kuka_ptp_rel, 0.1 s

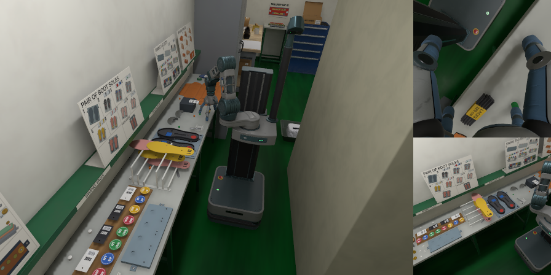R joints 62 81 11 130 5 42 -47, -100 -297 881, 0 9 -100, -16 -98 -9, 160, tips 0 -93 157, 93 0 158, 0 95 157, -93 0 158. Torso joints 578. Base. Camera 1645 -35 1855, -82 -13 -56, -20 98 5

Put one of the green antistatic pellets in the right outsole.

PTP_REL {A1 -0.48, A2 0.35, A3 -0.52, A4 0.74, A5 -0.03, A6 0.26, A7 0.95}
GRIP(154.1)
